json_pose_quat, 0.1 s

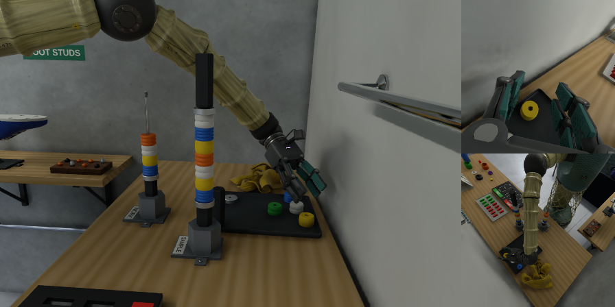R 916 -580 98, -9 -83 -55, -99 11 0, 54. Base. Camera 302 -1048 404, 59 76 -28, 79 -61 2
{"arm": {"position": [0.916, -0.580, 0.098], "rotation": [0.355, 0.588, -0.655, 0.315], "gripper": 0.054}, "base": [0.000, 0.000, 0.000]}

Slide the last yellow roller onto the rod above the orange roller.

{"arm": {"position": [0.918, -0.582, 0.086], "rotation": [0.356, 0.586, -0.655, 0.318]}}
